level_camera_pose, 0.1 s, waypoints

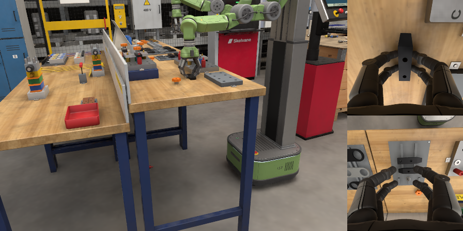R 18 155 2094, 0 100 0, 27 0 -96, 36, tips 19 -26 146, 18 26 147, -18 26 146, -18 -25 146. L 73 331 1417, 0 100 0, 97 0 25, 26, tips 18 21 146, 18 -21 145, -18 -21 145, -18 21 145. Base. Camera 1225, -1 37 93, 100 4 0
R505539774500600500527500404036t500500500i500500500m500500500r500500500 L518583604500600500597500525026t500500500i500500500m500500500r500500500 B500500500

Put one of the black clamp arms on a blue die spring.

R504539774500600500527500404036i500501500 L518583604499600500597501525008t500471485i500542477m500542477r500459477
